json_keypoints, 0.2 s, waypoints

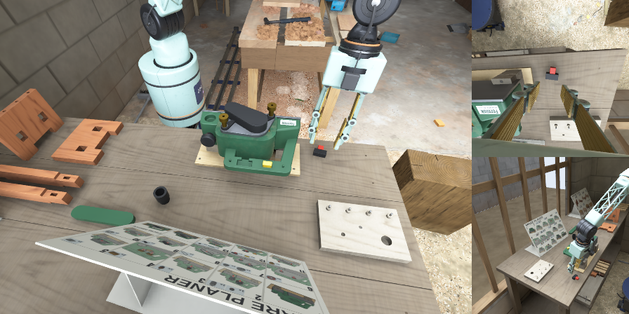R 707 -509 90, -6 -22 -97, 98 -20 -2, 58. Camera 535 -1018 582, -13 62 -77, 99 16 -4
{"arm": {"points": [714.5, -482.3, 206.3, 668.7, -501.1, 90.2, 745.0, -516.8, 88.8]}}

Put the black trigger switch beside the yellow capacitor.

{"arm": {"points": [712.3, -482.1, 190.4, 668.6, -501.8, 73.7, 745.2, -515.8, 73.4]}}
